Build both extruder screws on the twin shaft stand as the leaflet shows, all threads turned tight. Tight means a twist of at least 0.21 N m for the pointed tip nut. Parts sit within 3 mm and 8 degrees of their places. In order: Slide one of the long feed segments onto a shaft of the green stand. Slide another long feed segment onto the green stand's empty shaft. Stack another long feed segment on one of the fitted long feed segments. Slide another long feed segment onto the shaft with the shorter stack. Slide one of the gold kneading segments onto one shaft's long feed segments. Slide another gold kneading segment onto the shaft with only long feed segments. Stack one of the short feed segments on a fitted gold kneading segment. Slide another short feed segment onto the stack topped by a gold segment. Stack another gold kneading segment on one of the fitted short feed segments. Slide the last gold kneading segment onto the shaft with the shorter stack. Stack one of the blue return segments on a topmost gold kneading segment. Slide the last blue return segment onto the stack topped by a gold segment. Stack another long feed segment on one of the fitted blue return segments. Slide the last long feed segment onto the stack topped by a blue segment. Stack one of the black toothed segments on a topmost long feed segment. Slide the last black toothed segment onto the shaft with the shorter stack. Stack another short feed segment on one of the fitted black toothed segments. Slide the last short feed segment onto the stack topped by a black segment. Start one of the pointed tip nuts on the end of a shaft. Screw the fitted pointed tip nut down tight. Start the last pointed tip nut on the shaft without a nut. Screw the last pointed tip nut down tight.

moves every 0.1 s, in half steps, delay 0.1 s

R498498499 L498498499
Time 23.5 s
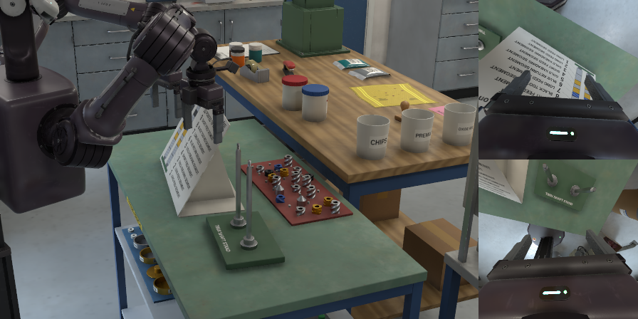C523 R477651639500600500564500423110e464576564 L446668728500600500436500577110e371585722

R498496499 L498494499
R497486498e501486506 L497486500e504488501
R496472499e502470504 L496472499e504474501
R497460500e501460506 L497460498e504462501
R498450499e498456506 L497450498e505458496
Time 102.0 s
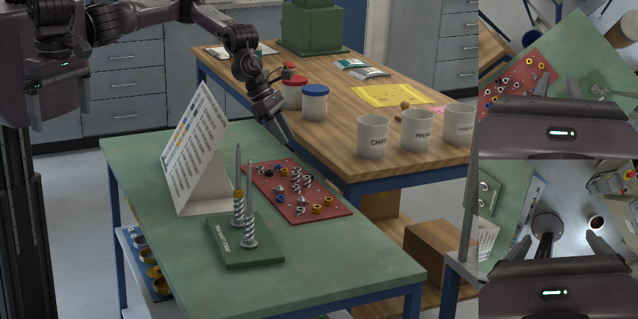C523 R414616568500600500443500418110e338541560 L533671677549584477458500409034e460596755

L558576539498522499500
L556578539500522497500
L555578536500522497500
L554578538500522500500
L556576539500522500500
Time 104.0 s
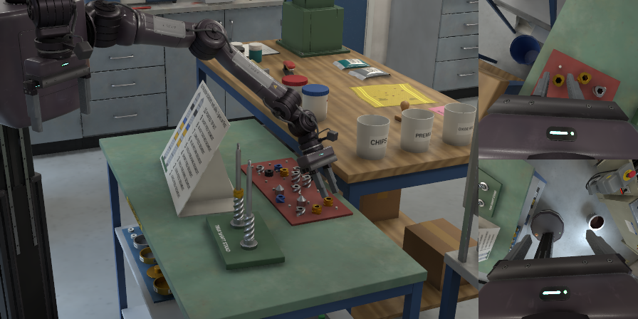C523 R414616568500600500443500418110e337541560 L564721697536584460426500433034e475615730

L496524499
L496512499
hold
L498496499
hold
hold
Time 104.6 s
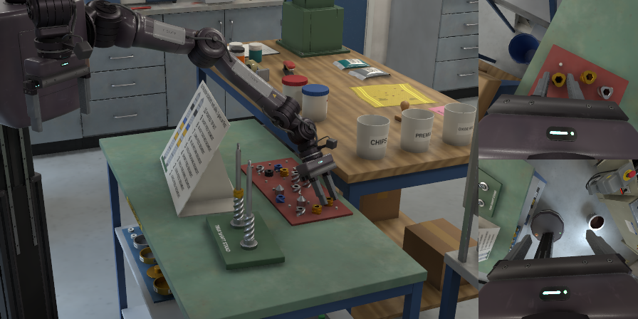C523 R414616568500600500443500418110e337541560 L564725697537584460426500433034e475620727

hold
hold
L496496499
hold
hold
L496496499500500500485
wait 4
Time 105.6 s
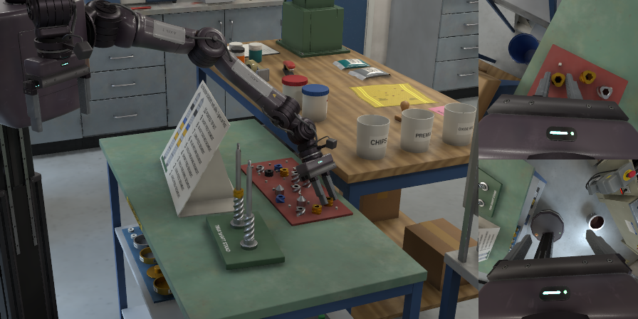C523 R414616568500600500443500418110e337541560 L563725697537584460426500433027e475619727

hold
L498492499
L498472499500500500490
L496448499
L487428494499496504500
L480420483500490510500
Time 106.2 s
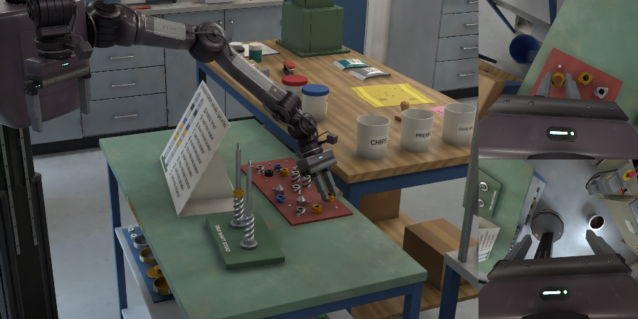C523 R414616568500600500443500418110e337541560 L564720697537584460426500433026e475615731

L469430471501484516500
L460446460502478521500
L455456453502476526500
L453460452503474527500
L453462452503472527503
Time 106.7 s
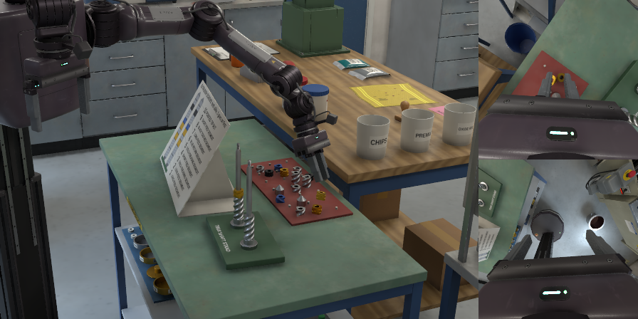C523 R414616568500600500443500418110e337541560 L555703689529589466439490422017e473603738

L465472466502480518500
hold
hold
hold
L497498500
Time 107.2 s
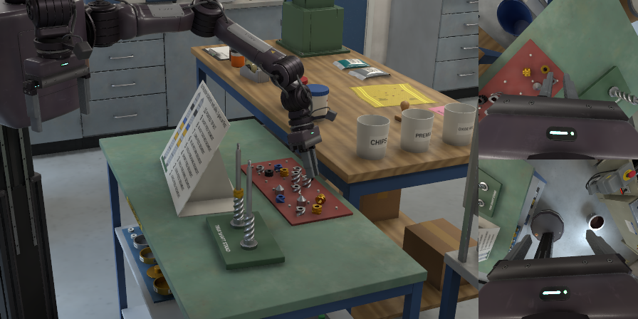C523 R414616568500600500443500418110e337541560 L549698682522593471452484414020e474600736

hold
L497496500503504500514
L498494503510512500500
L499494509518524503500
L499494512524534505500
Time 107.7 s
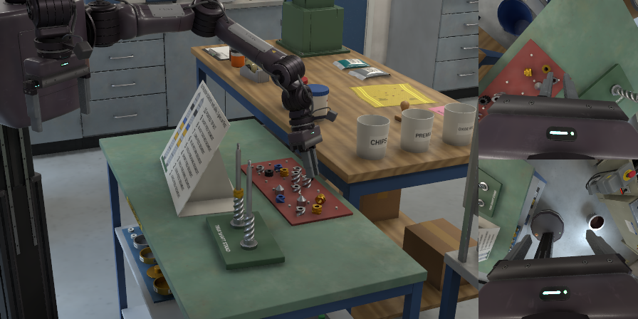C523 R414616568500600500443500418110e337541560 L549698683520594473448487415020e475600735

L501494516529538504500
L503492517531538505500
L503490517531540505500
L502490518531540505500e520504433
L502490518531540505500e515512434
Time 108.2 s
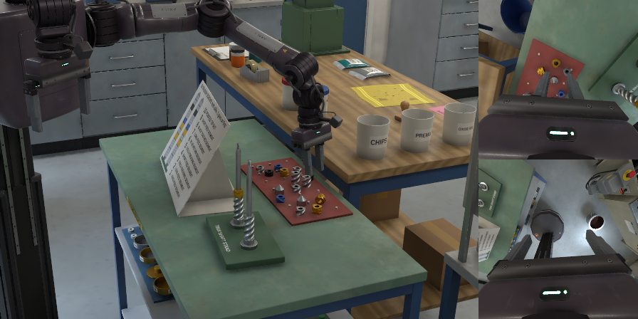C523 R414616568500600500443500418110e337541560 L550697687510599493422504438034e480596721

L502492518531540505500e511508432
L505490518531540505500e510510431
L506488516531540505500e505514435
Re507498500 L503490517531540505500e502514442
L505488518532540503500
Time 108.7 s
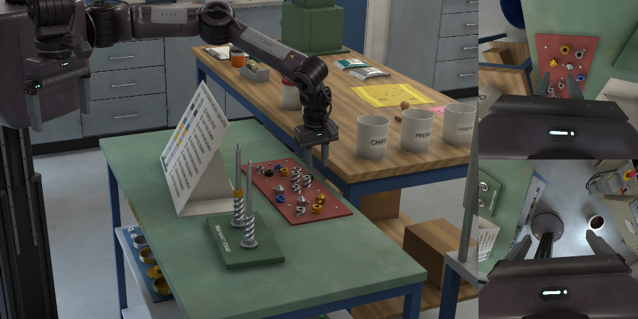C523 R414616568500600500443500418110e337542561 L552695692508598519404513474034e483598705

L505490518532540503500
L505492518531540505500
L506488516529540504500e499510470
L506486516529540504500e499508477
Re507504500 L505488518528536505500e499506477
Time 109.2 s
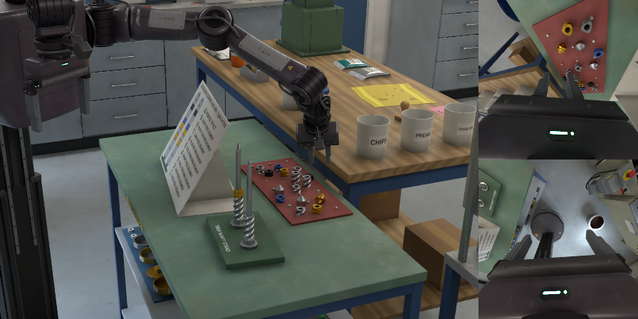C523 R414616568500600500443500418110e337541560 L555692696516589542402510516034e483599696

L504490515527532504500
L505490511520526502500
L503490507513518502500
L499496504507510500500
L498496503503504500500
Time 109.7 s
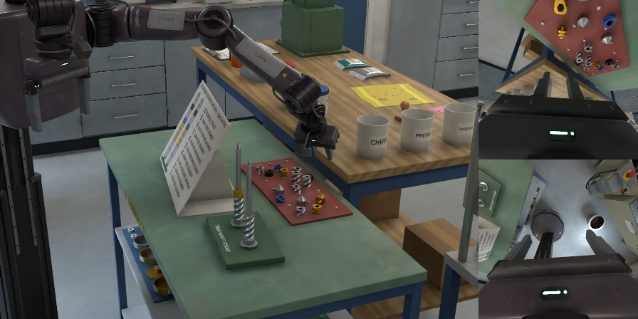C523 R414616568500600500443500418110e337541560 L557690699527580554410500544034e482598694

hold
hold
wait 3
L496500502
hold
hold
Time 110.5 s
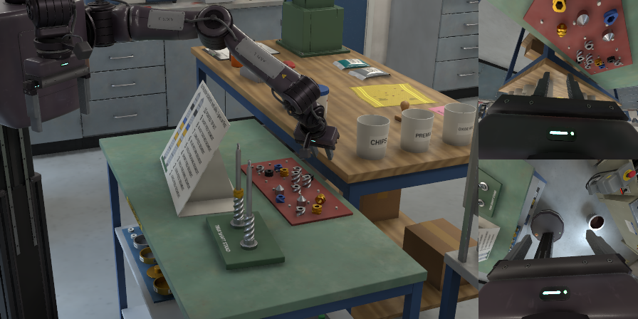C523 R414616568500600500443500418110e337541560 L558690700528579555411500545034e482598694

hold
R497502500 L494500501
R497514500e507512500 L494510501e499520492
R496530499e506530502 L497526500e499536492
R496542499e507542500 L497540500e500550490
R497548500e508544496 L497548500e498554489
R497548500e508542496 L496548499e498552489
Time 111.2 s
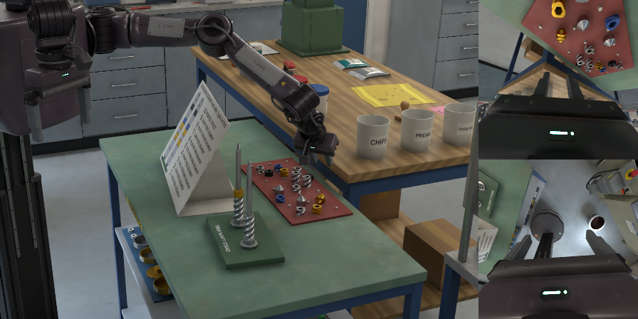C523 R413622568500600500443500418110e337547560 L557696700528579555411500545034e482604694

R497542500e507540500 L496540499e499548492
R497540500e506540502 L497536500e499548492
R497540500e507540500 L496538502e499548492
R497538500e507540500 L494538501e499548492
R497538500e507540500 L496538499e500546493
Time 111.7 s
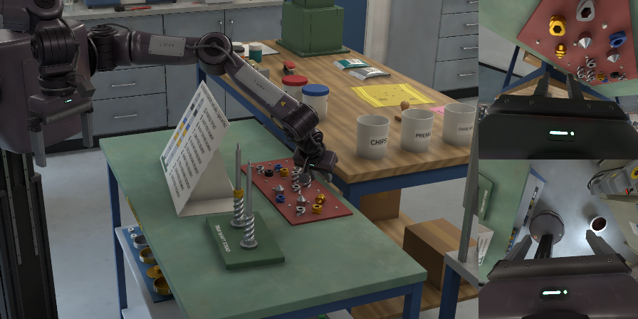C523 R414634568500600500443500418110e338558560 L557709700528579555411500545034e482616693

R497536500e506540502 L497536500e499546494
R497530500e507538505 L497528500e500540497
R497516500e507526505 L496514502e500528497
R496504502e506508502 L496502502
hold
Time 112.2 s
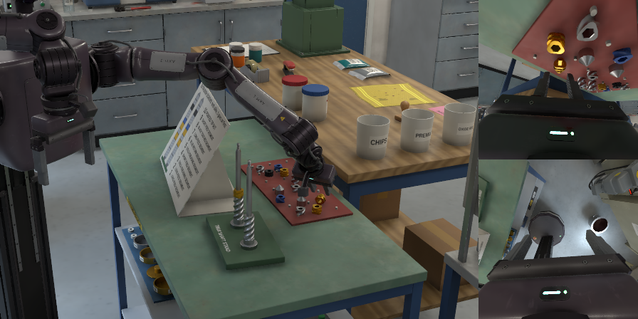C523 R414643568500600500443500418110e337569560 L557718700528579555411500545034e482625694

hold
hold
hold
L497508500
L496518499
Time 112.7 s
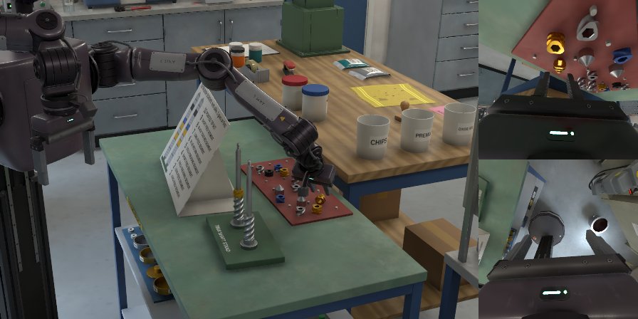C523 R414643568500600500443500418110e337568560 L557718700528579555411500545034e482625694

L494522501501500498500
L496520499e496532495
L496520499
L495518504
hold
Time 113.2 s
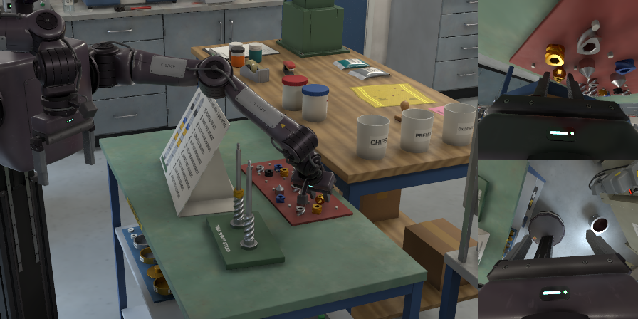C523 R414643568500600500443500418110e337569560 L557723700528579555411500545034e482631693

L496500499
hold
hold
L497498500500500500486
hold
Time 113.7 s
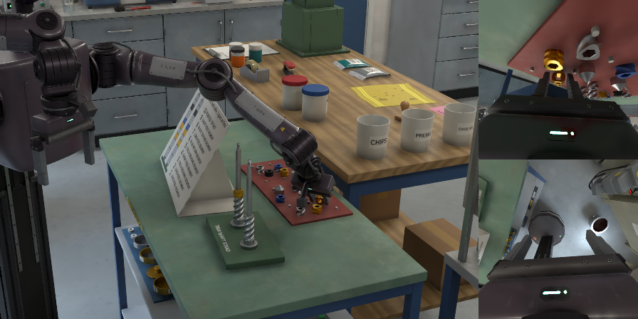C523 R414643568500600500443500418110e337569560 L557725700528579555411500545034e482632692

hold
hold
hold
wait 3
R497496500 L496494502500500500490
R497486500e507484500 L496482502e498492496
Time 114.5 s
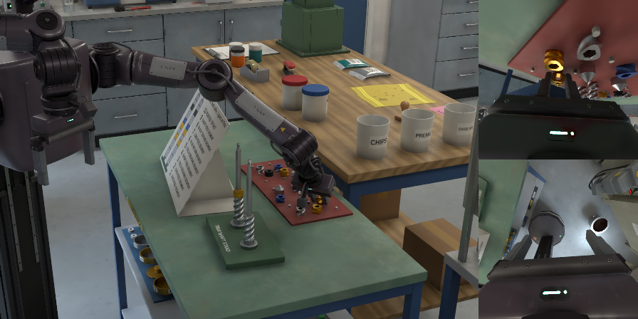C523 R414643568500600500443500418110e337569560 L557725700528579555411500545027e482632692

R497470500e507468500 L496468502e499478494
R496456499e507458500 L494456501e497466493
R496448499e507454505 L494446501e499458494
R497450500e507454505 L497446500e499458494
R497454500e506458502 L497450500e499462494
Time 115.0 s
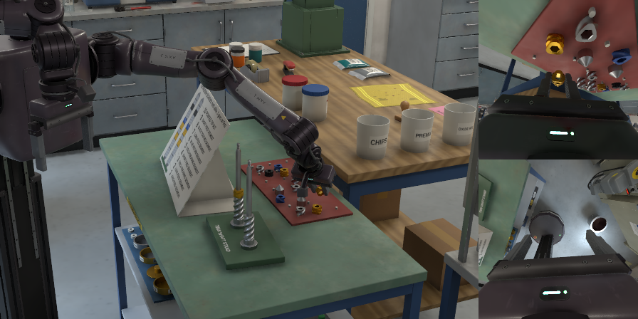C523 R414634568500600500443500418110e337560561 L557716700528579555411500546026e482623693

R497458500e507460500 L497456500e499466492
R497462500e508460499 L497460500e499468492
R497462500e508460499 L496460502e499468492
R497462500e508460499 L496458502e499466492
R497460500e507460500 L496456499e499466492
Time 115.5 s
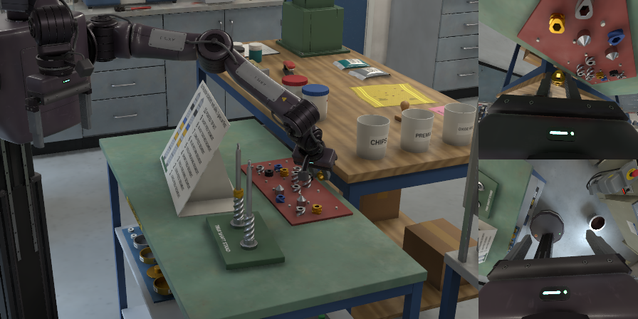C523 R414623568500600500443500418110e337549561 L557704700528579555411500545026e482612693

R496466499e507462497 L496464499e498472489
R496480499e507472493 L496478502e498484486
R497494500
hold
hold
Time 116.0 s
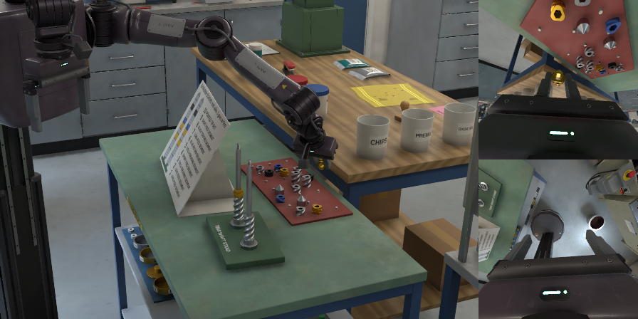C523 R414616568500600500443500418110e337541560 L557697700528579555411500545026e482605692

hold
hold
L487488494495496497500
L480480483487490494500
L473470476481484492500
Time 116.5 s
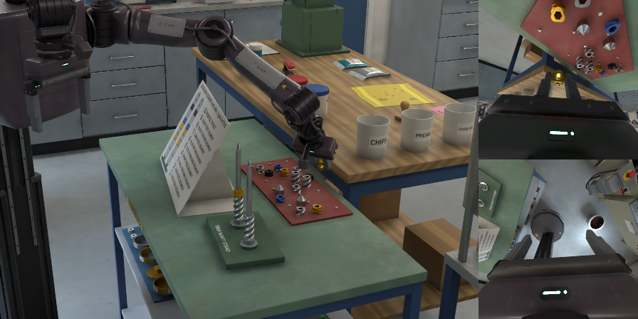C523 R414616568500600500443500418110e337541560 L556697699528579554410501544026e482604694

L468464470475480490500
L465460466474478489500
L465460466474476489500
L465462466474476489500
L465464466472478488500
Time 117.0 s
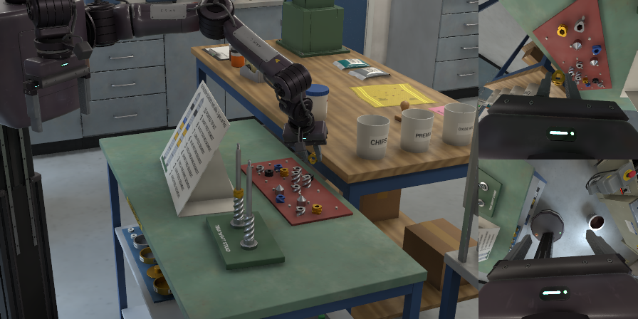C523 R414616568500600500443500418110e337541560 L549688691527587541405518525026e482593708

L465464466472478488500
L467466467474478489500
L465468466474478489500
L467468464474478489500
L468468465474478489500
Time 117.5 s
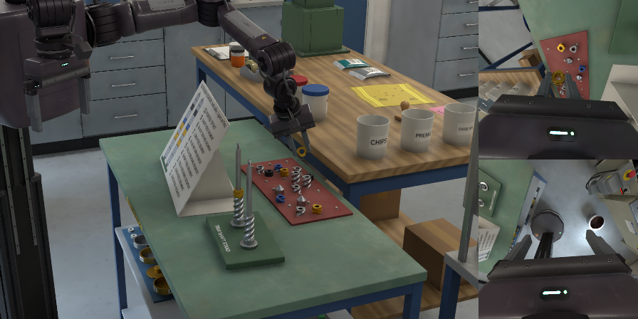C523 R414616568500600500443500418110e337541560 L540679681531592523405532497026e480589722

L467470467474478489500
L467472467472478488500
L467474467472478488500
L469474468474478489500
L467474467474478489500
